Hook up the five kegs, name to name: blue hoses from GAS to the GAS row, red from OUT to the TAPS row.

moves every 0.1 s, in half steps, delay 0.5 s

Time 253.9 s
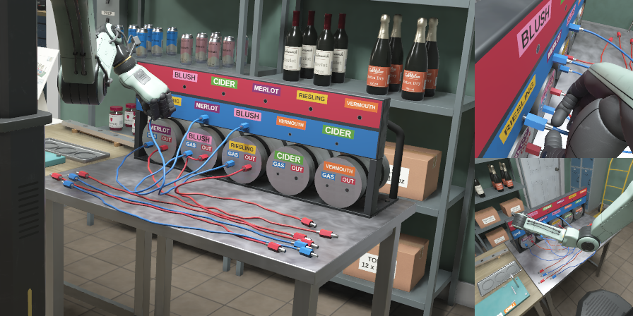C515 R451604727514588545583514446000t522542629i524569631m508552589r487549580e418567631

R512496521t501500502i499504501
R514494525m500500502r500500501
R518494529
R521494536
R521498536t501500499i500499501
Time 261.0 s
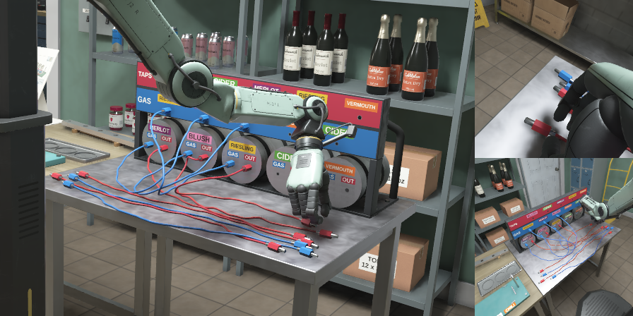C515 R557636616529595494460507409012t522534629i523579631m508552589r487549579e476560608

hold
R501508490500502500500
R501518482500506500500
R501526482
R501528488500502500500
R500526494500502500500
R500520498
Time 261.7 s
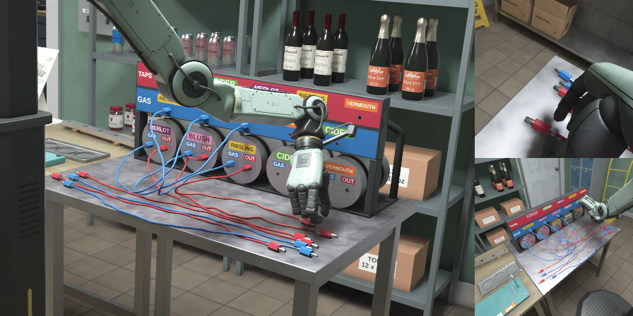C515 R557636616529595494459507409012t522534629i523579631m508552589r487549579e476559609

R500510500
hold
R498500500
Rt500502500i500498500
Rt500505500i500495500
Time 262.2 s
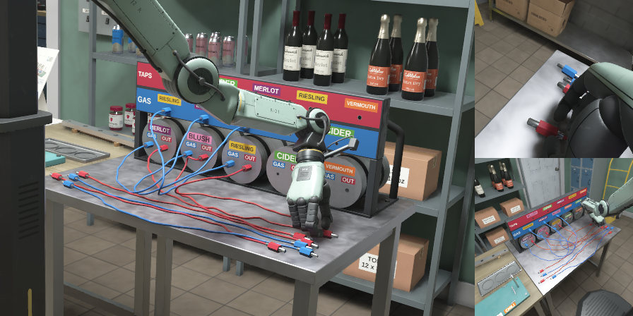C515 R558643613529595493456507410012t522534629i523579631m508552589r487549579e479557608

hold
Ri501495500
Ri501495500
Rt500501500i501495500
Rt500502500i500498500
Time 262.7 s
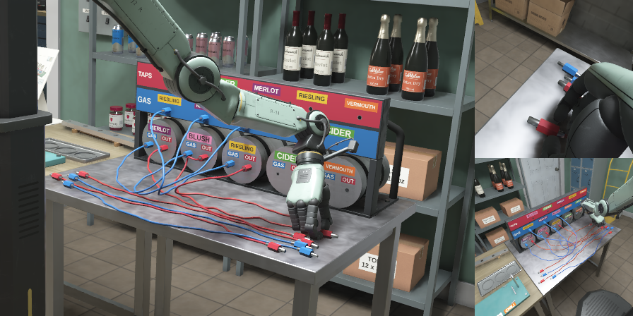C515 R557644613529595493456507410010t522535629i523578631m508552589r487549579e480557609

Rt500500499i500498499
R500498502t500501498i500497498m500500498r500500498
R500490502t501503498i501495498m500500497r500500497
R500480500m500500497r500500497
R500476500t501504499m500500497r500500497
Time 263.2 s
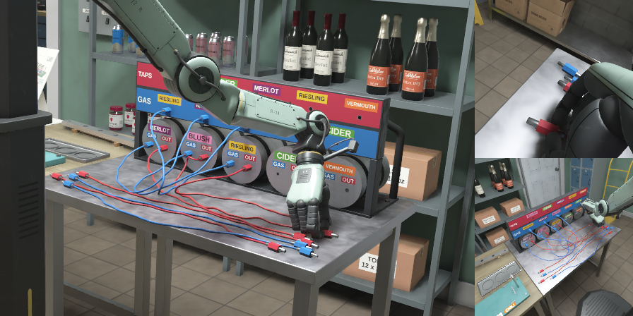C515 R557644613529595493456507410003t522539629i524571631m508552589r487549579e480557609

R500476500t500505498i500496498m500500497
R500484500t500506498i500495498r500501498
Rt500507498i501494498m500501498r500501498
Ri501494497m500501498r500501498
Rt501508497i502492496m500500498r500500498
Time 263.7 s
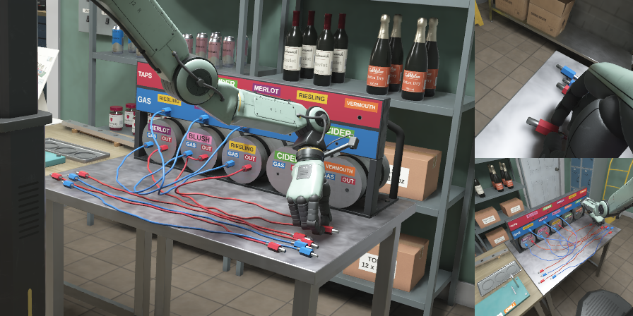C515 R557641613529595493456507410002t523539628i525569630m508552586r487549576e479558608

Rm500500497r500501498
R500490500t500506498i501494497m500500496r500501497e500488500
R500472500r500501497e500472500
R500458500m500501497r500501497e500462498
R498454498e498462498
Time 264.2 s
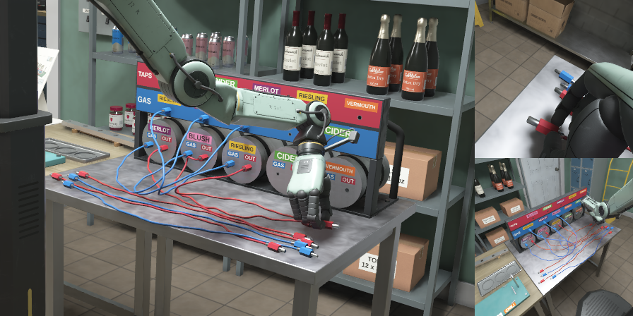C515 R557638613529595493456507410002t522540629i524569631m508553582r487550573e478559607

R498456498e498460498
R500468500e504456502
R502484502e504470502
hold
hold
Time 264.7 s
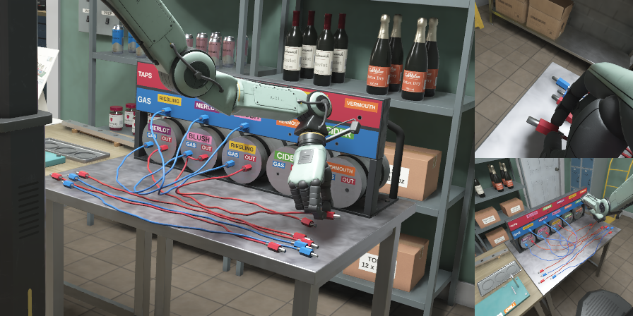C515 R557631613529595493456507410002t522540629i524569631m508554577r487551568e477554607

hold
hold
R486490499500494498500
R472480502502488496500
R462472501502486496500i501493497m500500499r500500499
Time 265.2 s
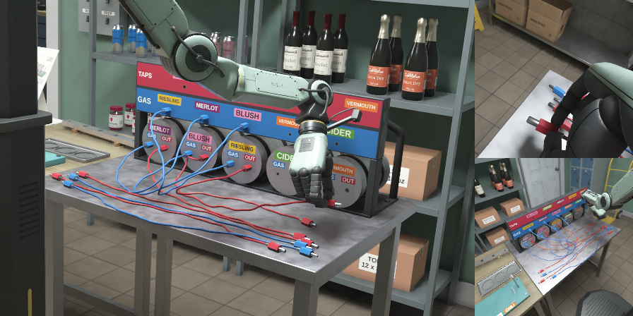C515 R557626613529595493456507410002t522540629i524569631m508554577r487552568e478546608

R458468501502484496500t501508497i502492496
R458470501502482496500t501509496i502491495
R458470503502482494500t501510495i502489494
R452464504502480494500t501511494i502488493
R446458504504476494500t501512494
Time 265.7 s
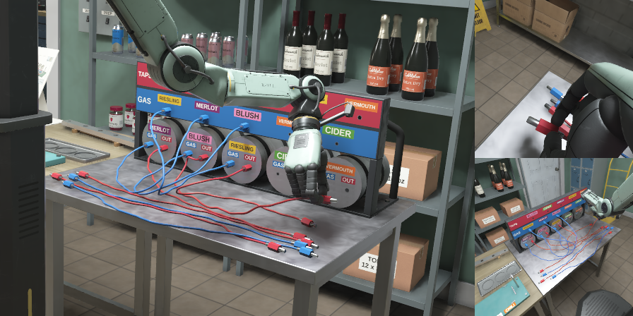C515 R554623613531595496462509408002t522540629i524569631m508554577r487552568e471551605

R439454505504474494500
R431452509504472494500
R427450514506468494500
R426450520508466495500
R425454530506464496500
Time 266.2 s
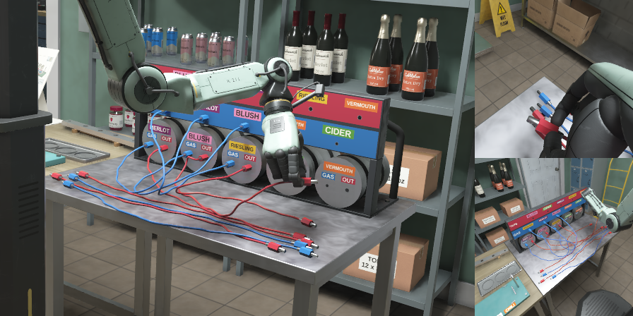C515 R541613614535593505480513403002t523540629i525569631m508554576r487552567e453562597

R426462544506464498500
R431470559506464500500
R444484578504466502500
R455498591504468504500
R458504597502470504500
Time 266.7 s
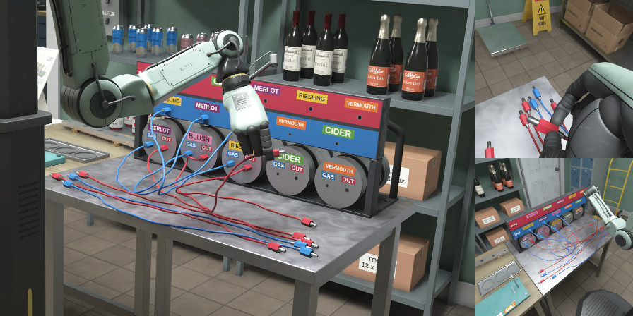C515 R522599619537591521510519402001t523541629i525569631m508554576r487552567e432568586

R456504599500470504500
R454500597500470502500
R450498594500470500500
R445492592500470498500
R441488588500470498500
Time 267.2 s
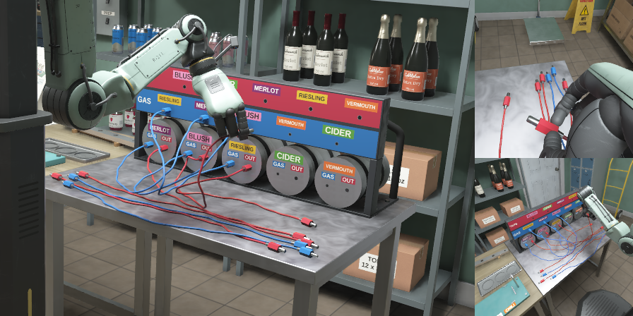C515 R506594639527590535539523411001t523541629i525569631m508554576r487552567e425569582

R439484585500470498500
R437480585500470496500
R435474583500472496500
R435470581500476496500
R436468579500476498500
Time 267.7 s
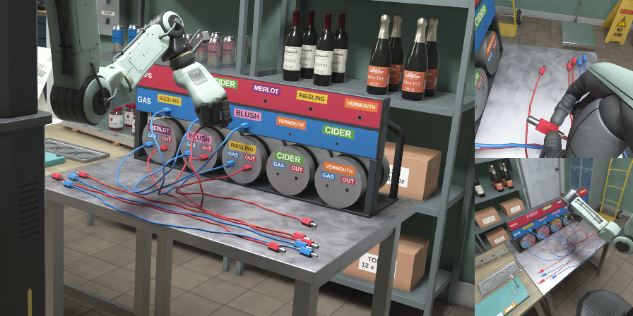C515 R491594665518590539562520425001t523541629i525569631m508554576r487552567e426569589

R438466577500476498500t501511495
R438464575500478498500t501512495i502487493
R442468576500482498500t501510496i502489494
R460488579500492500500t500509496i501490494
R482510579498502502500t500508496i501491495
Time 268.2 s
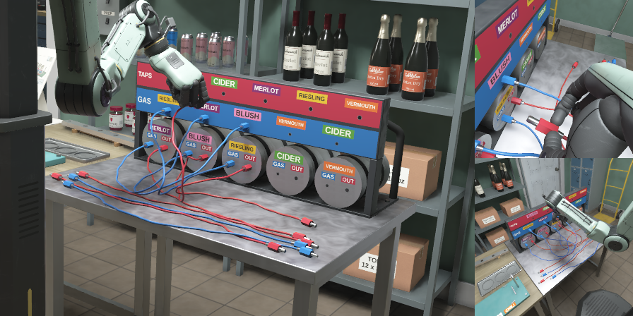C515 R473587688511590542580517443001t523541629i525569631m508554576r487552567e425567600

R501524558496508502500t500507497i501492496
R509524535498510502500t501508496i502491495
R509514513500508502500t501509496i502490494
Rt501510495i502489493
Rt501509496i502490494
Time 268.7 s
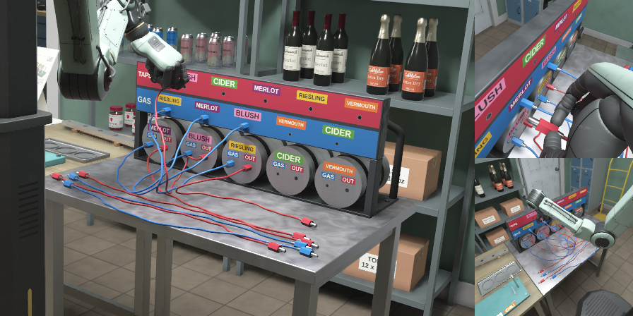C515 R459581709507591542588514454002t522540629i524569631m508554576r487552567e422562616

Rt500505498i501494496
hold
R502500502
R505498508496500502500
R509498513494500504500
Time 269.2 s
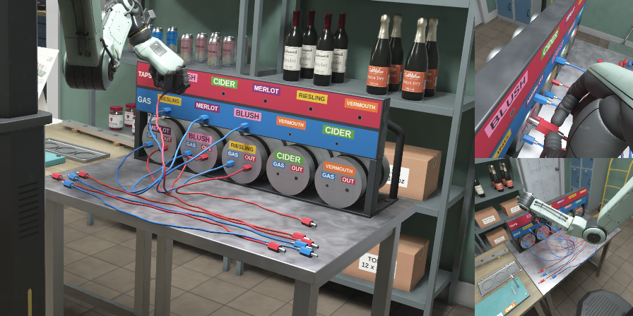C515 R460585716509591539584514448002t522540629i524569631m508554576r487552567e423558625

R511500515494500504500
R511500517494500502500
R509498515
R507498511
R505500508
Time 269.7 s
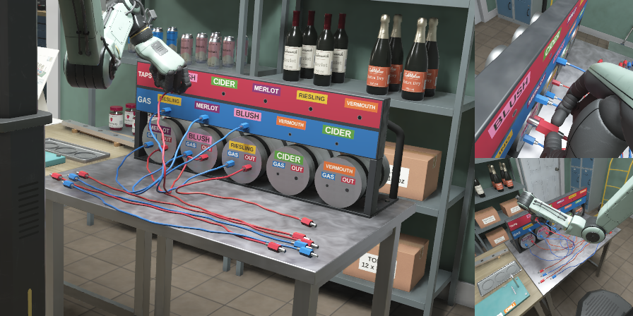C515 R461585717508592538584514448002t522540629i524569631m508554576r487552567e423557626

R505500508
hold
hold
Rt501507497i501492496
R500496502502500500500t501510495i502489494r500500501
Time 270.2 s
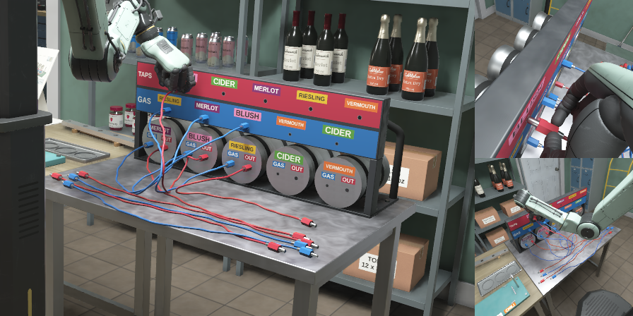C515 R463585721507594535584513448002t522540629i524569631m508554576r487552567e425554631

R502494504504502498500t502513494i503486492
R502494504504504496500t502515493i503485491
R502492506504504496500t503516492i504484490
R503492508506502496500r500500499
R505492510506502496500
R507492513506500496500
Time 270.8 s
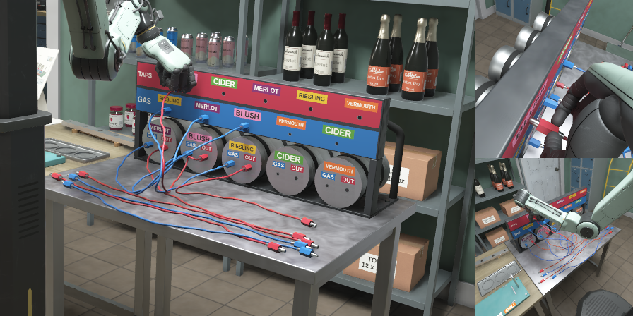C515 R464585721507593535584514448002t522540629i524569631m508554576r487552567e425553632

R509494515506500496500
hold
R503494508
hold
hold
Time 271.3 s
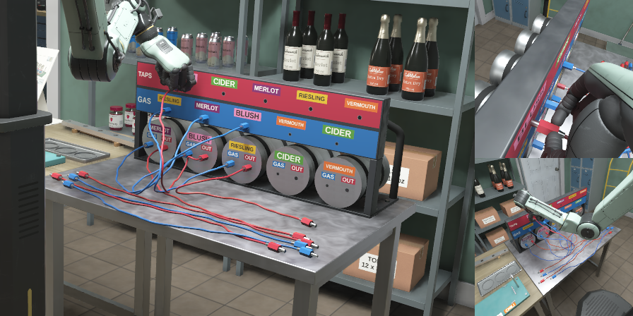C515 R464584722510592538583513446001t521541629i524569631m508554576r487552567e424554632

R500498504t502508496i502491495
R498500500t500501500i500499500
Rt500499500i500501500
R498500500
R492502493502500498500t500498500i500501500
R489506487504500498500i500501500
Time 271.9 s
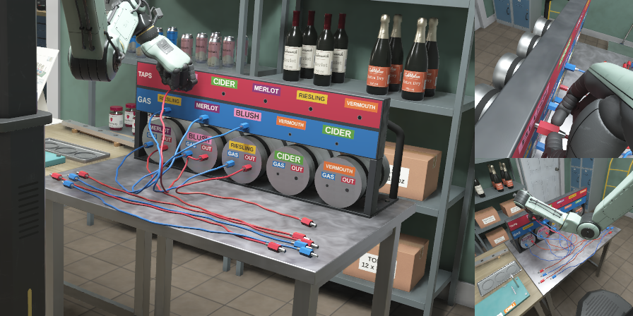C515 R465584723512591540583513446002t521541629i524569632m508554576r487552567e424554632

R487506485506502496500t500495500i499506500m500500501r500500501
R487506485506502496500t501494500i499510498m500499506r500498506
R493504491t501497500i499507499m500498509r500497508
R498502498t501499499i500502499m500498509r500497508
Rt501501499i500499500m500500507r500499506
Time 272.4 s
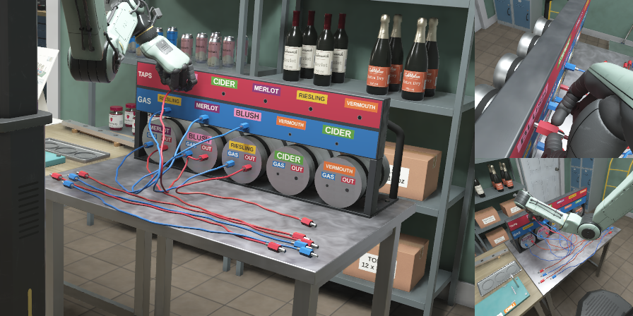C515 R464584723512590541583513446004t521539629i524570632m508554576r487552567e424554630

R500500500t500504500i500497500m500501505r500500505
Rt500505500i500495500
Ri501495500
Ri500495500
Ri500495500
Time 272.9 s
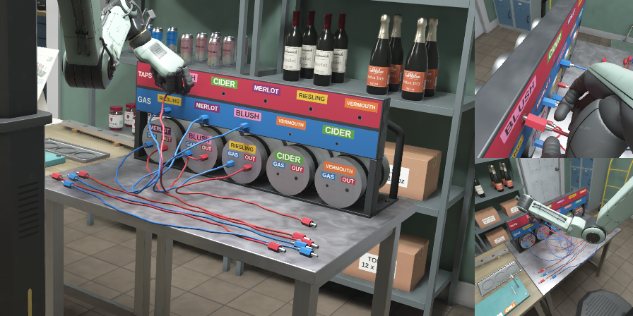C515 R462585720514588545583514446012t522534629i523579630m508552585r487548575e422557626

Rt500501500i500495500
Rt500502500i500497500
Rt500503500
Rt500504500i500499500
Rt500501499i500498499r500500499
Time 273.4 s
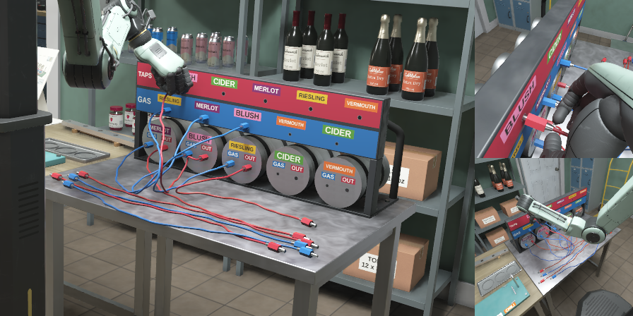C515 R462585720514588545583514446004t522539629i524573631m508553589r487548580e422557626

Rt501503498i501495498m500500497r500500497
Rt501506497i502492496m500499496r500500496
R502500502t501505498m500500496r500500496
R505498508t499500502i499503501m499500503r500500503
R509496517r500500504
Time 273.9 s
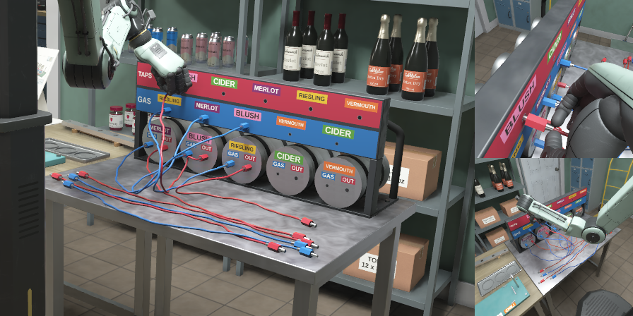C515 R462585720514588545583514446000t522542629i524569631m508553589r487548580e422557626

R510496521i499503501m500500503
R512496523m500500501
R516494527t501500500
R519494534
R521494540i500498501
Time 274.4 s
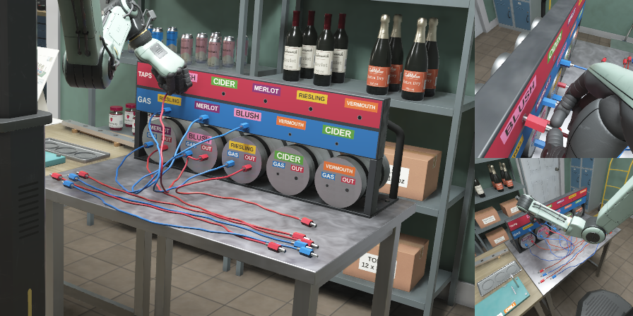C515 R462585720514588545583514446000t522545627i525566630m508552586r487548576e423557626

R523498540
R525496544i500498502
R528494548i500497502
hold
R527496544t500495500i499502502
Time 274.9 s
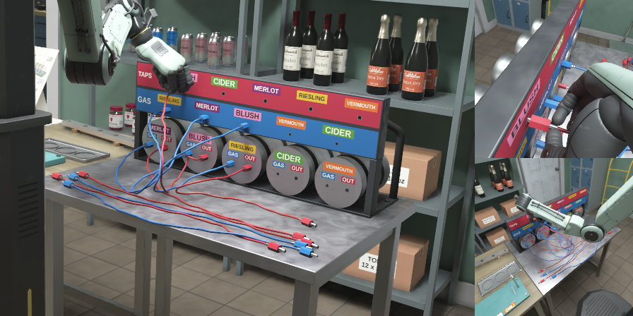C515 R463584722515588544583514445000t522545629i524571630m508552590r487548580e423555629

R523498534t500491500i499506502
R518498526t500491500i499509501
R513500515i499509502
R510500505i498509502
R506500494
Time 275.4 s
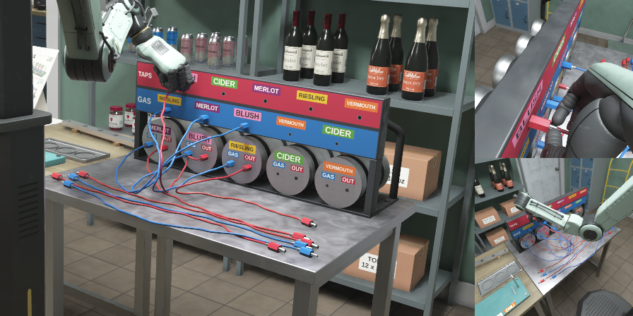C515 R463584722515589543582513444000t522545629i524571631m508552590r487548580e423554631

R501502490i500502501
R495500492i501497499
hold
R496500500
Ri500499500
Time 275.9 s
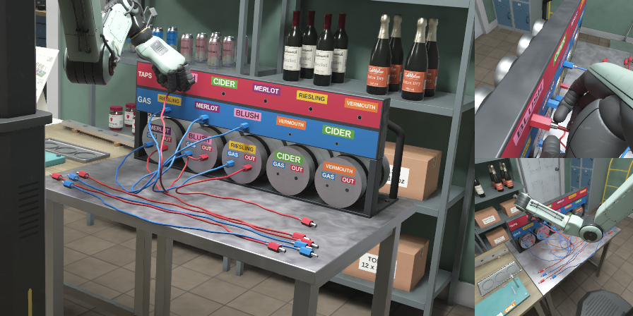C515 R463583723515588545583514445011t522535629i523578631m508552590r487548580e423555629

hold
R502498498
R499484490
R491472481
R483464467502496498500
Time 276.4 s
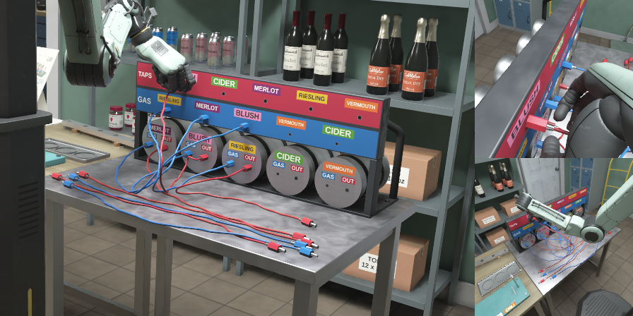C515 R463584721514588545583514446012t523534629i524579631m508552590r487548580e423556627

R480468450504492496500
R495486433504494496500
R520508423502500496500
R552524432498508498500
R577534446494518498500
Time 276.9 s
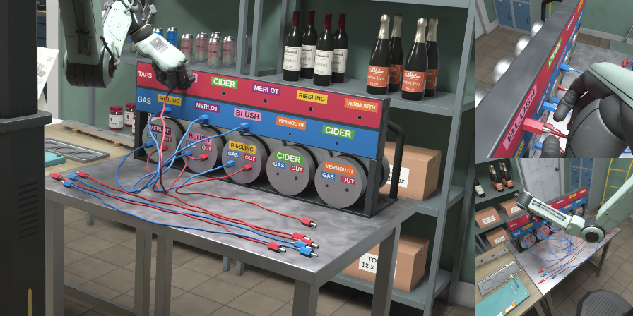C515 R462581719514588545583514446011t522535629i524578631m508552590r487548580e422557626

R584540452494524498500
R580540450494526500500
R577540444494528500500
R573544440494528500500
R569546439494528502500
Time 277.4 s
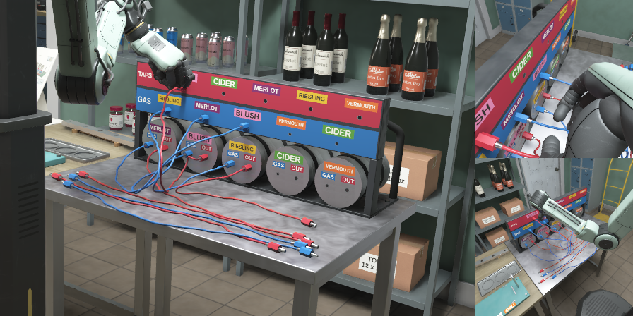C515 R465579702516587547584513448011t522535629i524578631m508552590r487548580e423564611

R567548439494530502500
R563548439494532502500
R561550437494532502500
R560550432494532504500
R556550430494534504500
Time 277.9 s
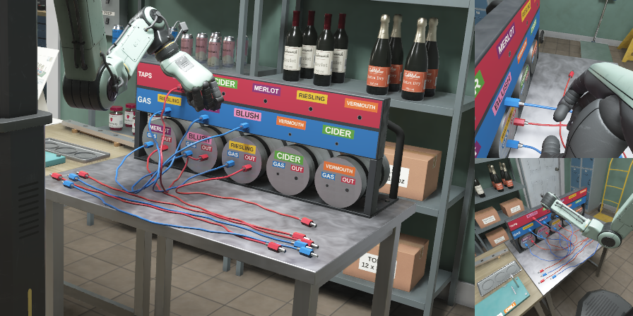C515 R488590687526589537569510428011t522535629i524578631m508552590r487548580e428565606

R556548428494534504500
R556544426496534504500
R556538424496536504500
R556532422496536504500
R556526420498536504500
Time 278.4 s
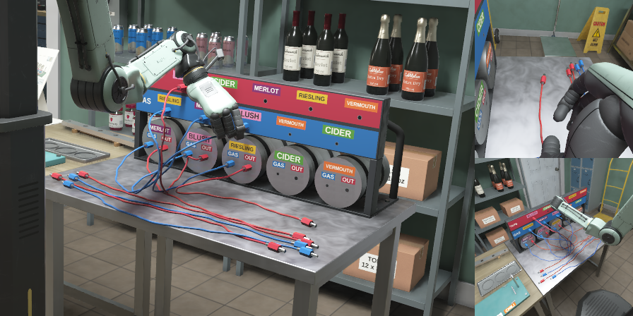C515 R506604669533592523545507411011t522535629i524578631m508552590r487548580e433565604

R555522416500536504500
R555516416500536502500
R553510414498538502500
R551502414498538502500
R551498416500536502500
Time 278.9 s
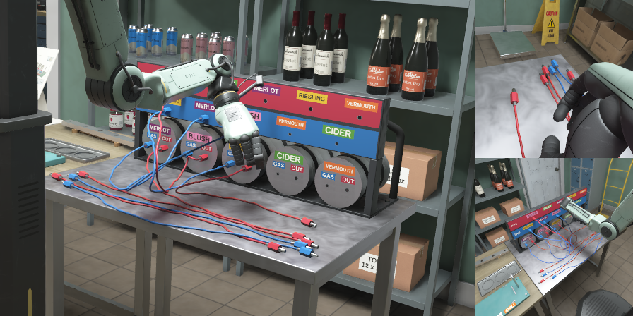C515 R522616647534594508512504401011t522535629i524578631m508552590r487548580e442563605

R542500429500534504500
R530504446498532504500
R516510471496524504500
R505512492496514506500
R500508500496508504500
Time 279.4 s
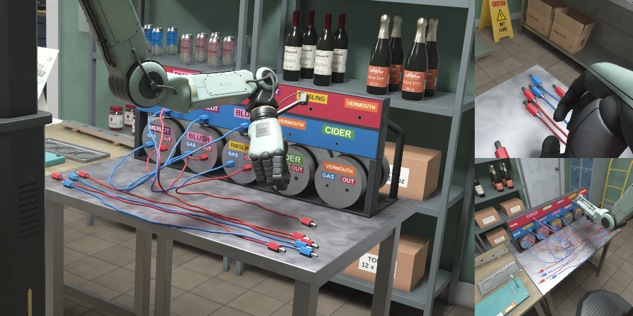C515 R537620623532595496476504403011t522535629i524578631m508552590r487548580e454560603

hold
hold
hold
hold
R498504502
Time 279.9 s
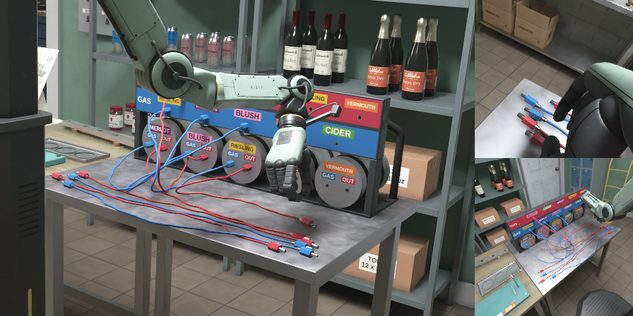C515 R543622610526596487452501412011t522535629i524578631m508552590r487548580e467554604

R498518502e496520498
R500534500e496540498
R500544500e498548498
R502544500e498544498
R500538500e498542498
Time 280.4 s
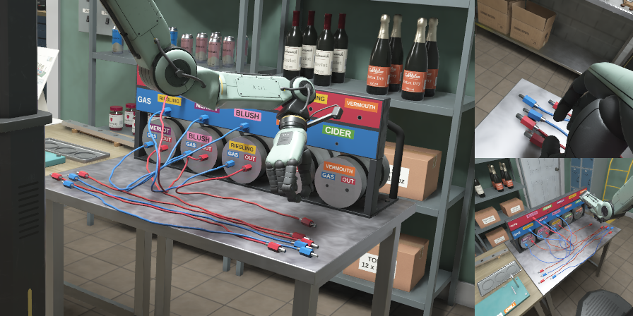C515 R543623610525596485451500413011t522535629i524578631m508552590r487548580e468554605

R500524500e498528498
hold
hold
hold
hold
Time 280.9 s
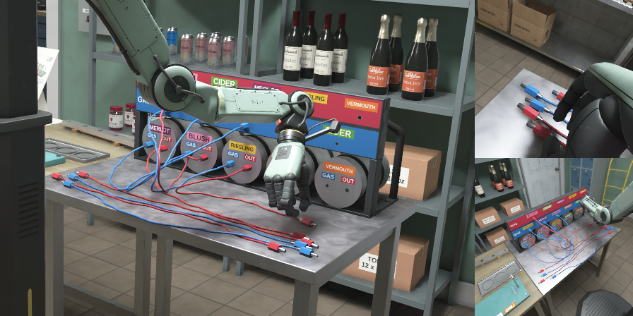C515 R543632610525596485451500413011t522535629i524578631m508552590r487548580e467563605

R500504496496496502500
R501508492492492505500
R499514486485488507500
R499516484483484509500
R499520486485486507500
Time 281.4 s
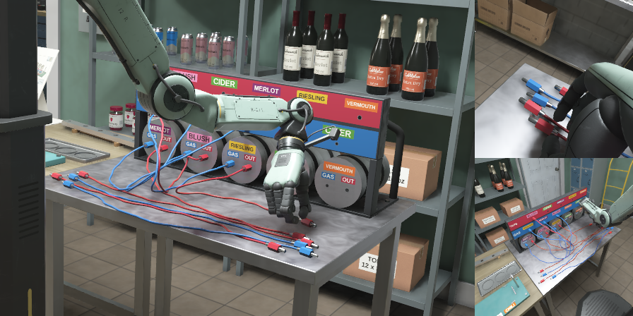C515 R543635610526596485451500413011t522535629i524578631m508552590r487548580e467566605

R501524490488492503500
R500522496494496502500
R500518502502498500500
R502510504506500498500
R502504504508500497500
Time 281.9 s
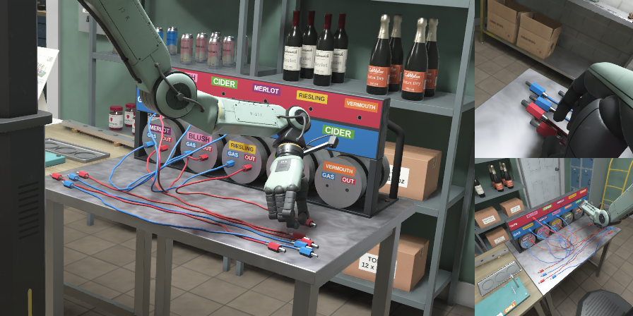C515 R543638607522595478460488409011t522535629i524578631m508552590r487548580e468565606

R504500504508500497500
R504500504508500497500
R504500504508500497500
R504500504508500497500
R504500504508500497500
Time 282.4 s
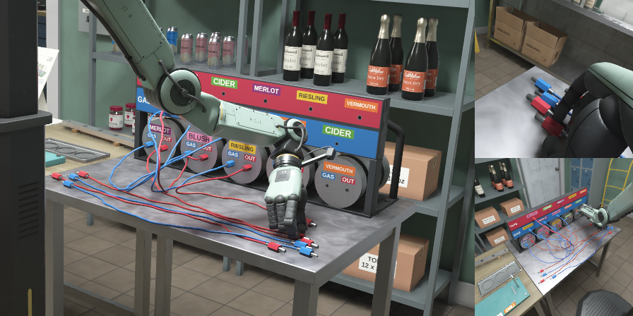C515 R543643606522595476463485408011t522535629i524578631m508552590r487548580e470564607

R502500502508500497500
R502502502508500497500i499500499
R502504502506500496500
R500504500
hold
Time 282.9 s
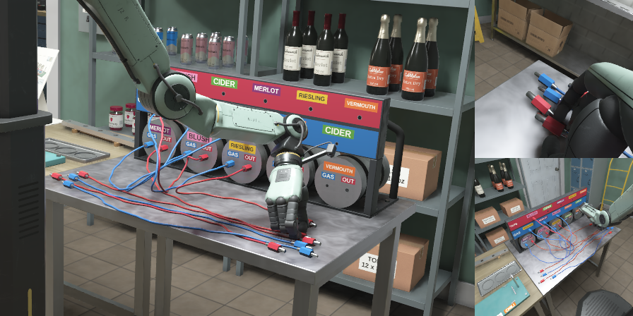C515 R545643608525595483463494407011t522535629i524578631m508552590r487548580e467566605

hold
Rt500501500
Rt500505500i501496501
hold
Ri500499501
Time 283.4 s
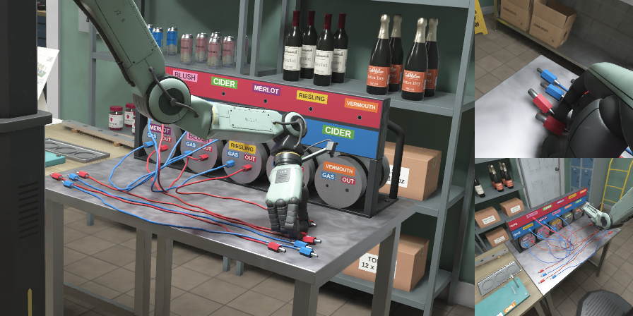C515 R545643608527596489463500407011t522535629i523578630m508552590r487548580e465568603

Ri499502500
hold
Rt500501499
Rt500503500
hold
Rt500503500
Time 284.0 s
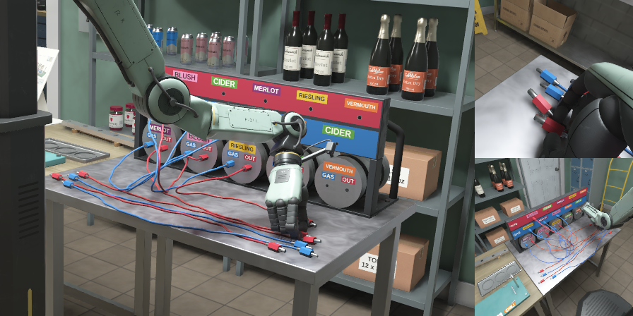C515 R545643608527596489463500407005t523539629i524576630m508552590r487548580e465568603

Rt500502500
Rt500502500
Rt500502500
Rt500502500
Rt500502500
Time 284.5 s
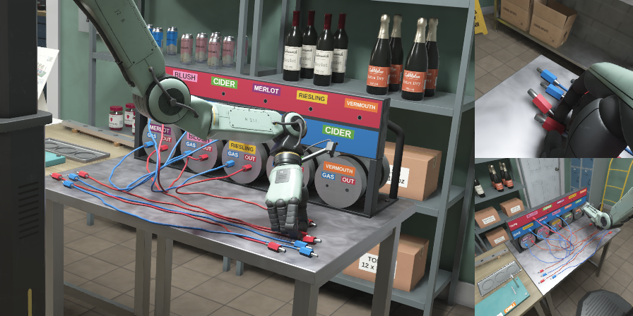C515 R545643608527596489463500407003t523542629i523577630m508552590r487548580e465568603

Rt500503500
Rt500500499i500498500
Rt500501498i501496499m500500498r500500498
R500500500m500500497r500500497
R500490500m500500496r500500497
R500480500r500501497
R500476500m500500498
R500476500
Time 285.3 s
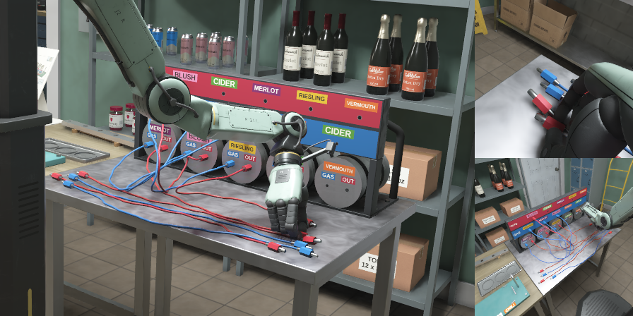C515 R545643608527596489463500407000t523545629i523577630m508552590r487548580e465568603

R502486500t500502499
R500496500
hold
hold
R498482504504494498500
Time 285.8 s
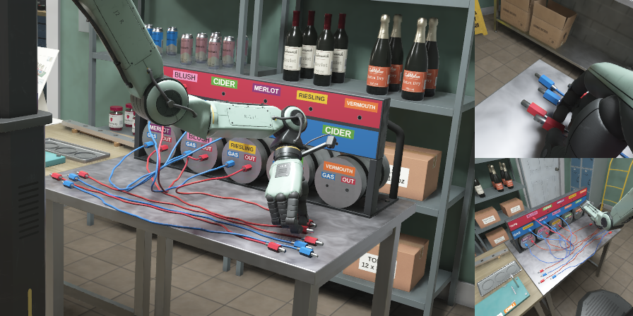C515 R545639608527596489463500407000t522545628i524575630m508552585r487549575e464569602

R493462508506488494500m500500499
R487448513507484492500
R485440517509480493500
R488436527509476493500
R493436544507470492500
R496440556505466492500
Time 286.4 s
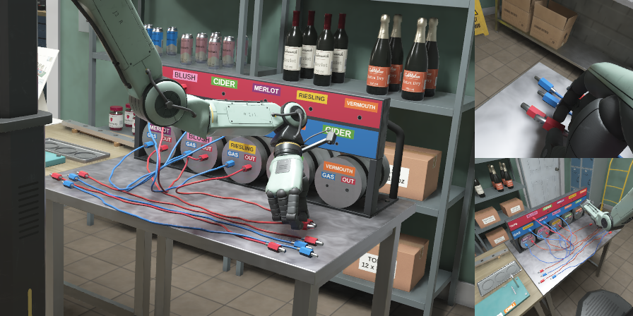C515 R545637609528596491465501406000t522545628i524575630m508552585r487549575e462570601

R497450564502464494500
R494456570500464496500
R488460573500464496500
R478468576502464498500
R468476578502464498500
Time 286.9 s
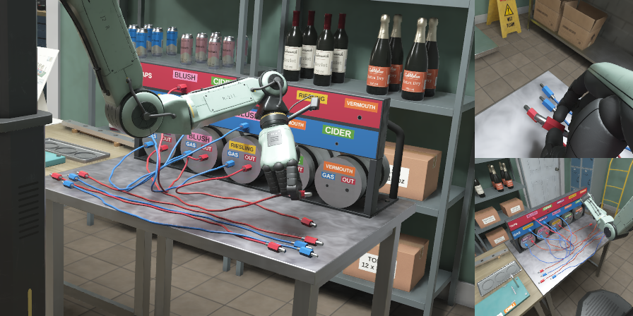C515 R542618618536593507489511401000t522545628i524575630m508552584r487549575e450576598

R458480579504464500500
R447482580504464500500
R446476578502462500500
R448462570502462500500t501503499i500497499r500500499
R453446560502464500500m500500499r500500498
